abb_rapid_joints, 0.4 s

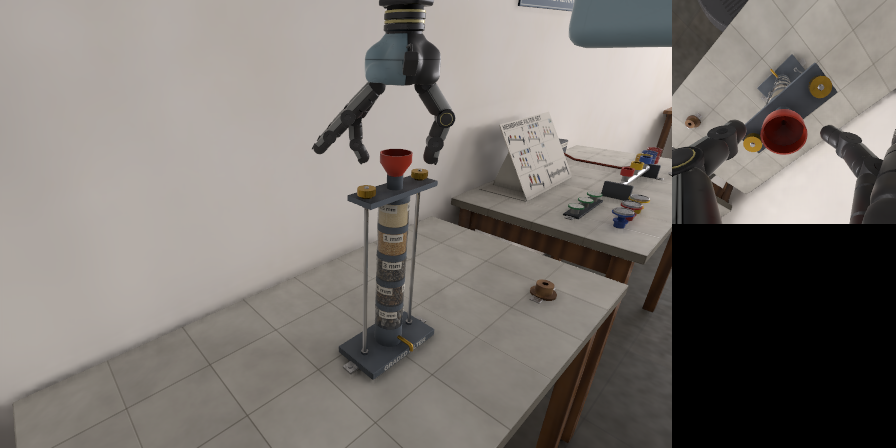R joints -38 57 -55 123 -105 -46 57, 593 -59 413, 1 1 -100, 58 81 2, 89, tips 0 -57 176, 30 125 157, 0 55 178, -30 125 157. Torso joints 892. Base. Camera 107 344 568, 79 -46 -42, -51 -86 -2
MoveAbsJ [-37.6,57.0,-55.2,122.6,-105.0,-46.3,57.0], vmax, fine, tool0;
g_MoveTo 88.9;
Set_thumb [0.0,-57.4,175.9];
Set_index [30.3,125.0,156.8];
Set_middle [0.0,54.8,178.4];
Set_ring [-30.3,124.7,157.0];
Set_torso [891.9];
Set_base [0.0,0.0,0.0];

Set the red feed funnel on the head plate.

MoveAbsJ [-41.6,52.1,-60.6,125.2,-111.0,-48.1,60.2], vmax, fine, tool0;
g_MoveTo 89.5;
Set_thumb [0.0,-58.0,175.8];
Set_index [30.3,124.0,157.5];
Set_middle [0.0,55.0,178.4];
Set_ring [-30.3,124.6,157.1];
